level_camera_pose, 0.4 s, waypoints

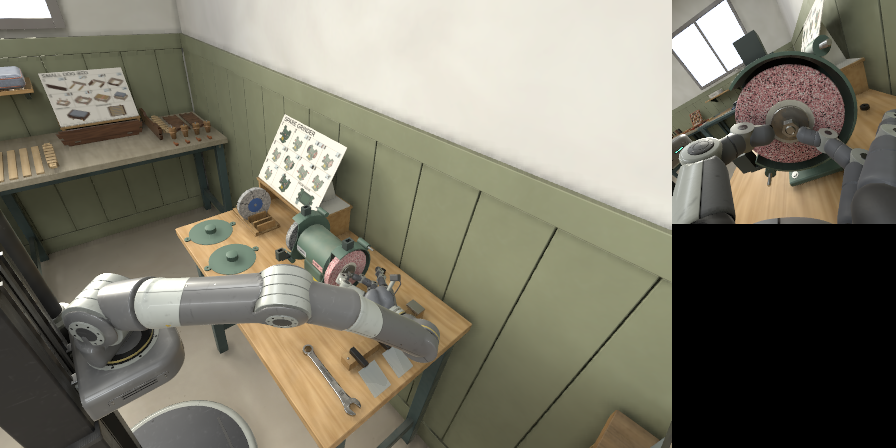R 75 713 729, -63 0 78, 68 50 55, 26, tips 0 -24 158, 30 125 157, 0 26 161, -30 125 157. Base. Camera 882, 3 58 81, 100 -5 0
R519678432437500578568550555026t500500500i500500500m500500500r500500500 B500500500

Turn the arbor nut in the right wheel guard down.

R523677436437500578567550555021m500496498
